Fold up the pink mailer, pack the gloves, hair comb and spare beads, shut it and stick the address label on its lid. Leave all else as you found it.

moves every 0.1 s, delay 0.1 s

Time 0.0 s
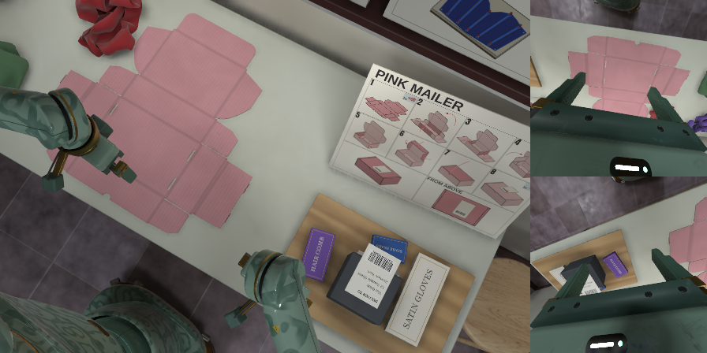C576 R502732259499600500418500557110e518688190 L424717315500600500418500557110e352671326

hold
R499496499 L499496499e499493497
R499488499e498489498 L499488498e497479491
R499479498e496480497 L499479498e496468487
R499475498e495474497 L499474498e497466487
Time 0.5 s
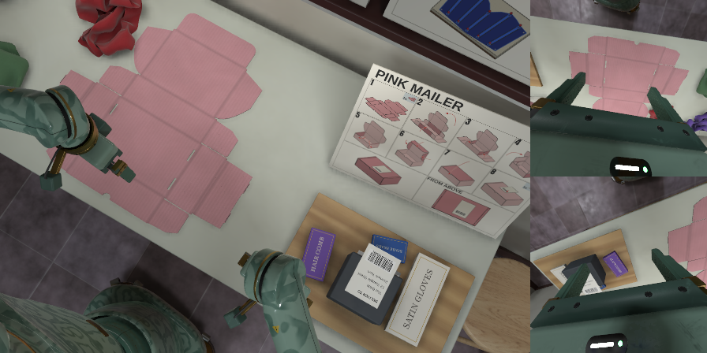C576 R502729259499600500418500557110e518686190 L424714315500600500418500557110e351667324

R499476499e495473498 L499476499e498469489
R500481501e495477499 L500481500e499475491
R501490502e497486500 L501490501e500484495
L501497501e500494498
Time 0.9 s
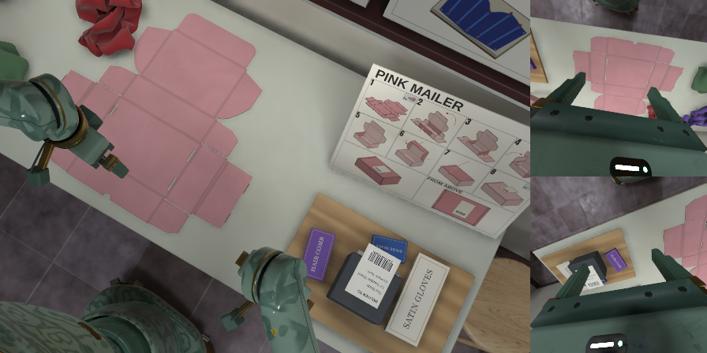C576 R502720259499600500418500557110e516675189 L423705314500600500418500557110e351654319

L500500501e500498499
hold
hold
R499499499
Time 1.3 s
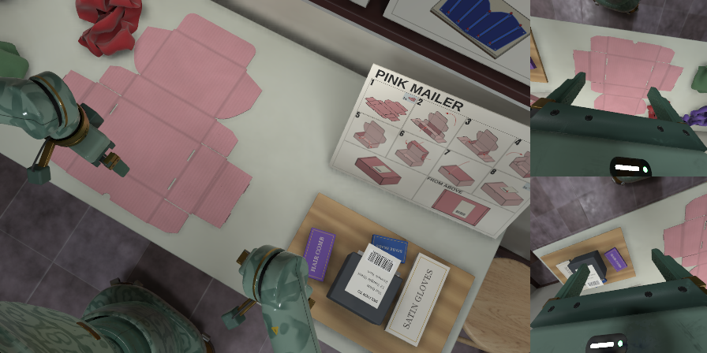C576 R502720259499600500418500557110e516674189 L424705315500600500418500557110e351653319

B502502503
B506506510
B511511519
B515515525
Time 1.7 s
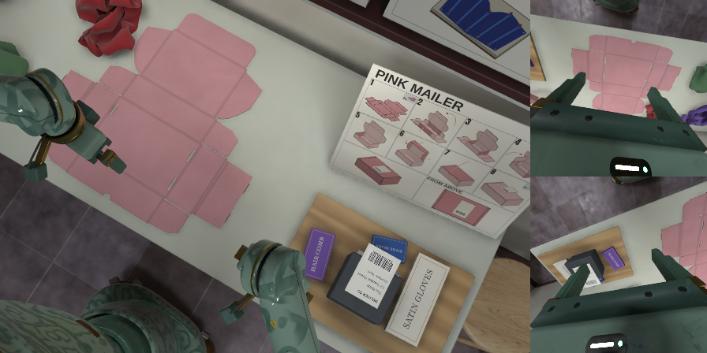C576 R501720263499600500417499556110e516674192 L421705317500600500417500556110e349652320

B515515525
B512512520
hold
hold
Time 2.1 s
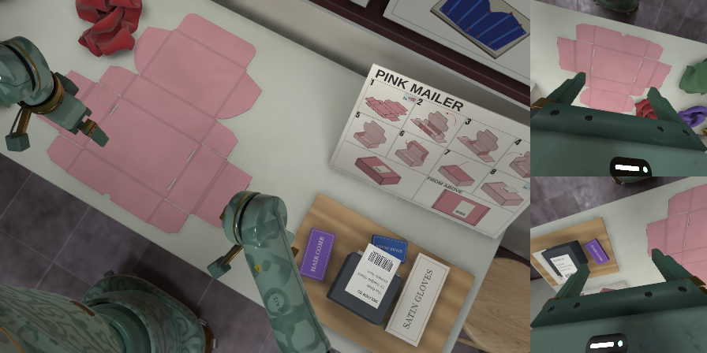C576 R495720279500600499414500551110e515674209 L412705328500600499414500550110e340653325

hold
hold
hold
hold
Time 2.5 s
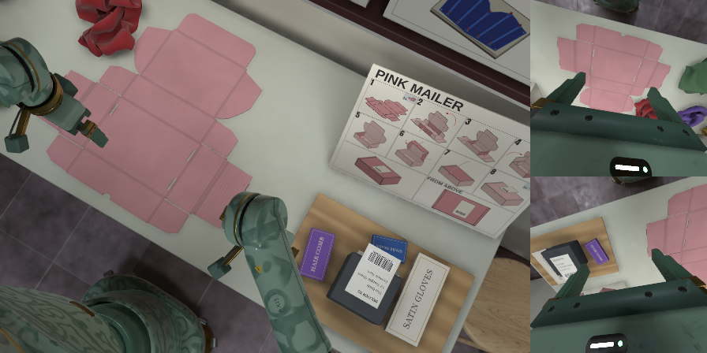C576 R496720279499600500414500551110e515674210 L413705328500600500414500550110e340652325

hold
hold
hold
hold
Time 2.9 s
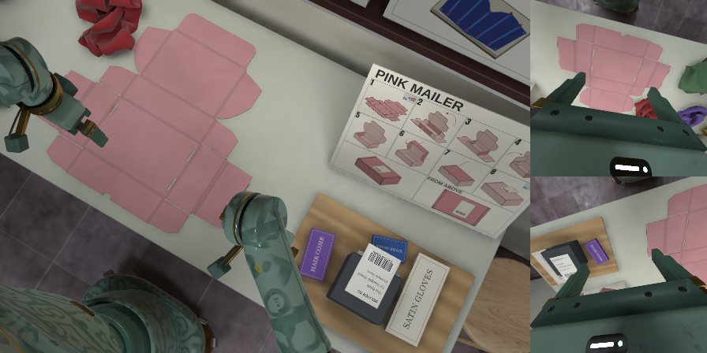C576 R496720278499600500414500551110e515674210 L413705328500600500414500550110e340652325

hold
R499500501
R497501504501500501500
R495502508502500502500
R493504512503500503500
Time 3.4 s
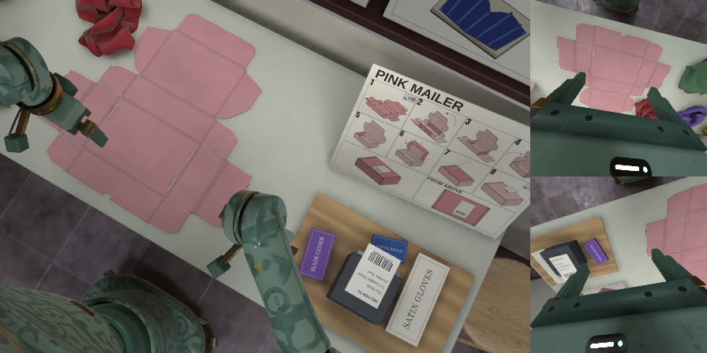C576 R495720279499600500414499551110e514674211 L413705328500600500414500550110e340652325

R490506516504500504500e499501507
R487506520505501505500e498500510
R485506523506501506500e498503513
R481508527507501507500e498505514
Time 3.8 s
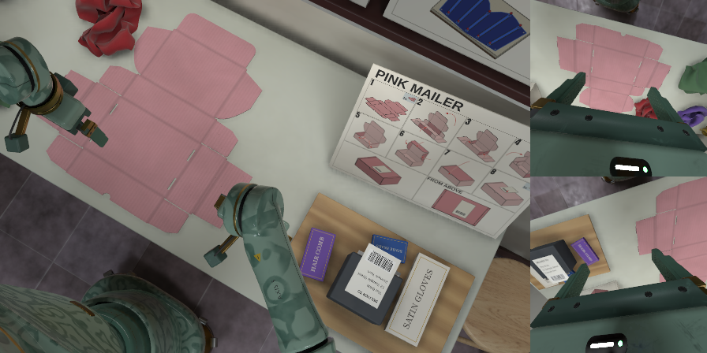C576 R491723286494600505414492551110e514675214 L413705328500600500414500550110e340652325

R478509530508502509500e498508516
R474509534509503511500e498510517
R470508537509504514500e497511518
R465508540510506516500e496512519
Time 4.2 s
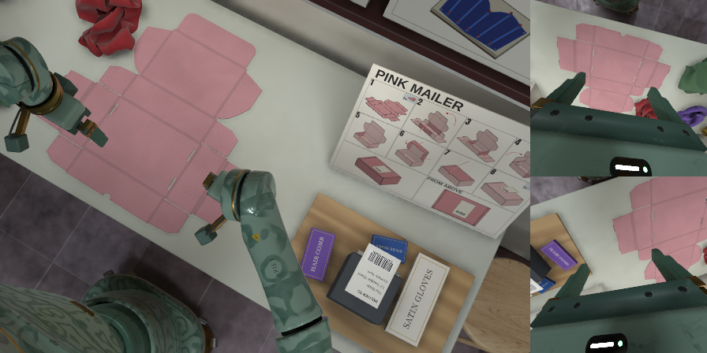C576 R483726299482597516418476552110e513678221 L413705328500600500414500550110e340652325

R462506542510507518500e495515521
R459504544510509520500e494516521
R456502546510511523500e492518524
R455499547510513525500e491521524
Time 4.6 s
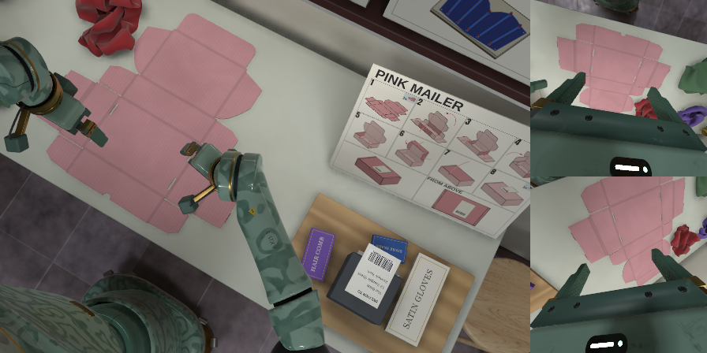C576 R468729316461587531432451555110e510683231 L413705328500600500414500550110e340652325

R456496548509515528500e490523523
R457494549508517530500e488525523
R460492549506519533500e486527523
R464490550505521535500e484529523
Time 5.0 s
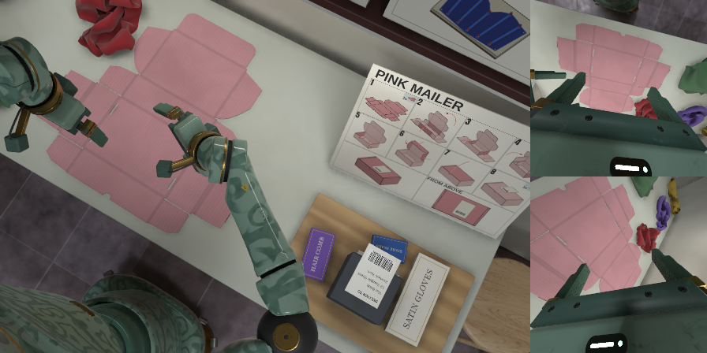C576 R450728336441564550468425558110e506692241 L413705328500600500414500550110e340652325

R471490550504523537500e482531521
R479491548502525539500e480533520
R488494546500527540500e478534518
R497501544498528541500
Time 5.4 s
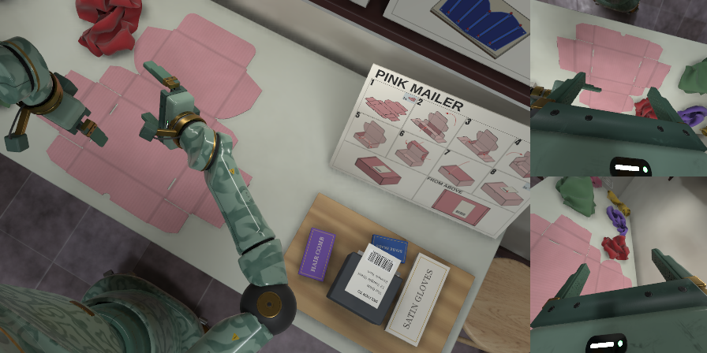C576 R437725357437528572528422555110e498704251 L413705328500600500414500550110e340652325

R505509540497530541500
R513519535495532541500
R519529527494533541500
R523537518493535537500
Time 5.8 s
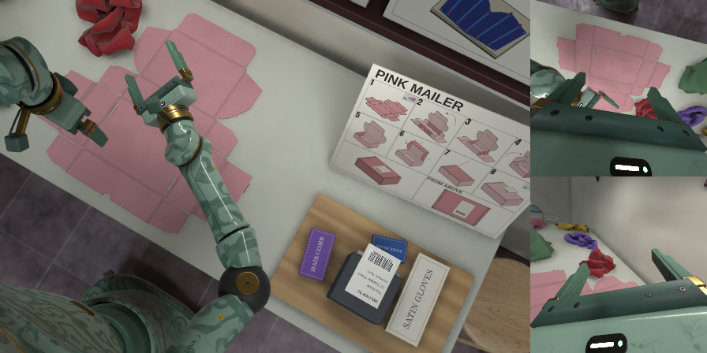C576 R439728374464503593584458534110e487717257 L413705328500600500414500550110e340652325

R526533508492534527500
R525522500489530512500e480515504
R521517493483524501500e487508503
R515520488478518497500e489505503
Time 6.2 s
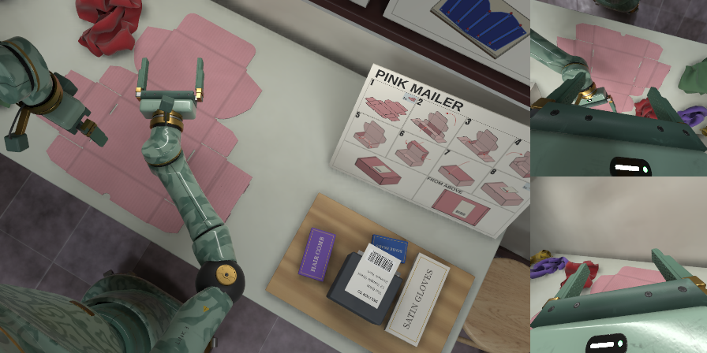C576 R449741379508507599600495492110e476729260 L412705328500600500414500550110e340652325

R519522486474517498500e490499506
R529517485472520501500e490489511
R537511483471523504500e490480514
R535506478471523505500e489475515
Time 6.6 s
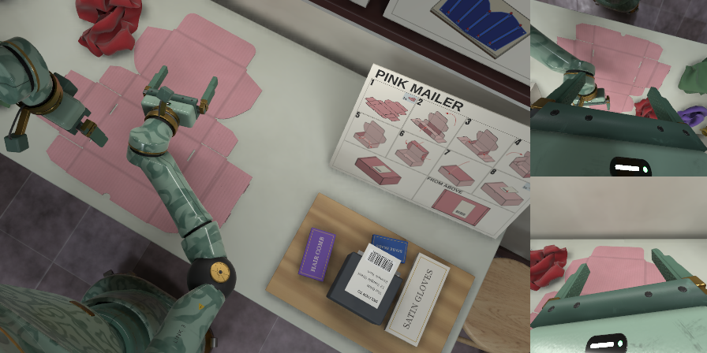C576 R458749374533540586594487469110e472728262 L412705328500600500414500550110e340653325

R527503472471521506500e489474515
R520500468473521509500e489474513
R518500468482527516500e491476511
R517500473492534520500e494478508
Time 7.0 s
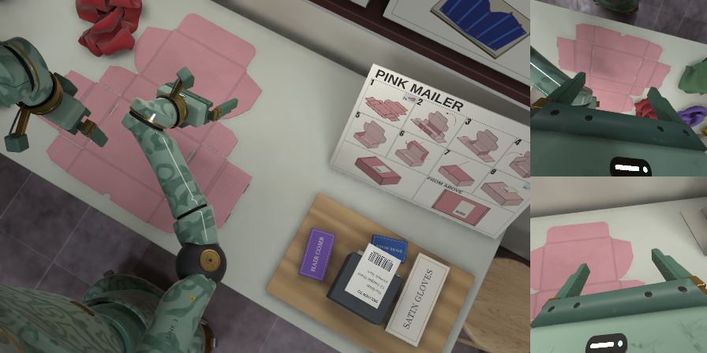C576 R470751363549571550583480448110e468718268 L412705328500600500414500550110e340653325

R515500477499538520500e495482506
R513500480502538518500e496485505
R510499482502536515500e496486503
R508497482502534513500e497486504
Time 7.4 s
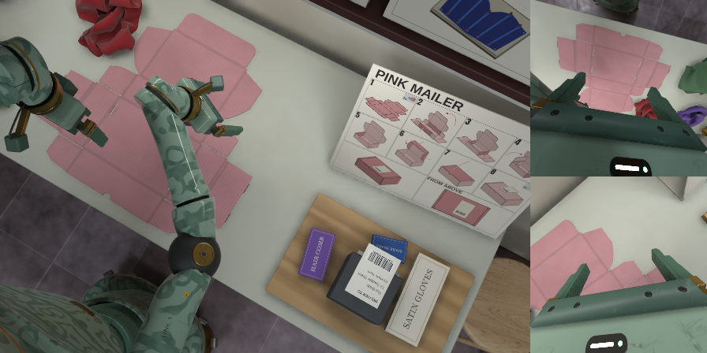C576 R476752353545586523551496414110e467711271 L413705328500600500414500550110e340652325

R506496483501531512500e498488503
R505495485501529510500e498488503
R503496486500528509500e496489502
R502495487500526507500e497490502
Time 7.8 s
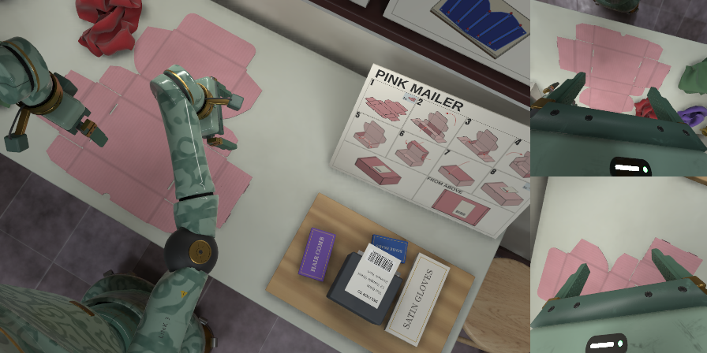C576 R479751346536593506507504400110e466706272 L413705328500600500414500550110e340652325

R501496488500523506500e498491501
R501495489500520505500e500492501
R500495491500518505500
R500496492499516504500
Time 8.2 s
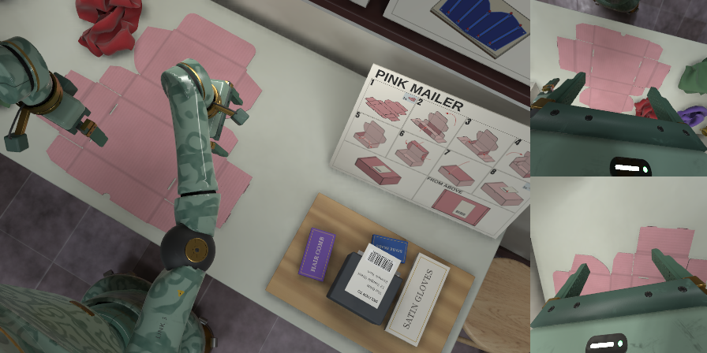C576 R480749342527596496472503404110e465702272 L413705328500600500414500550110e340652325

R499496493499513503500
R499496494499510503500
R500497495500508502500
R500498497500506501500
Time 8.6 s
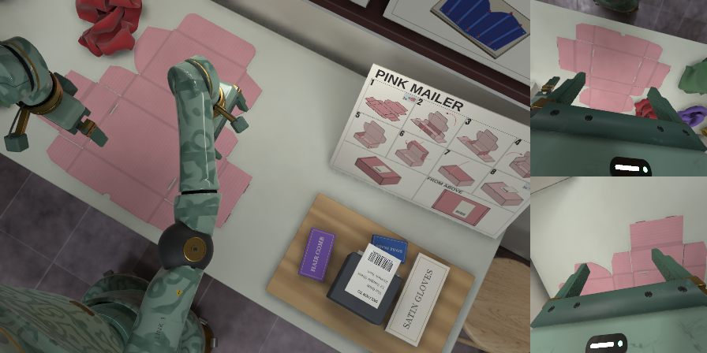C576 R480748339521597490454501411110e465700273 L412705328500600500414500550110e340652325

hold
R499499499
R499499499500500500500
hold
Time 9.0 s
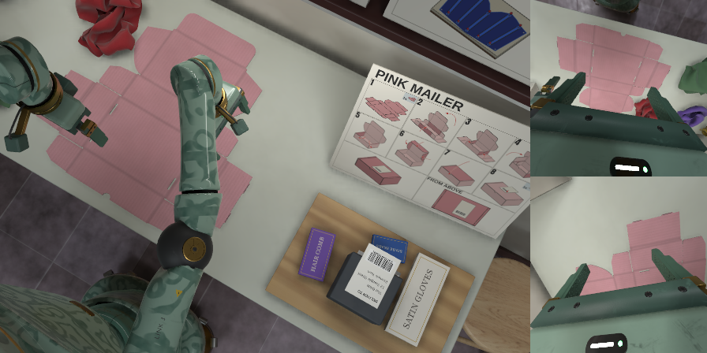C576 R479747338520597489449500414110e465700273 L412705328500600500414500550110e340652325

hold
R500504500500500500460 L492510510500508501460
R500508500500500500460 L485520522499516502460
R499510500500500500460 L482526529499519503460
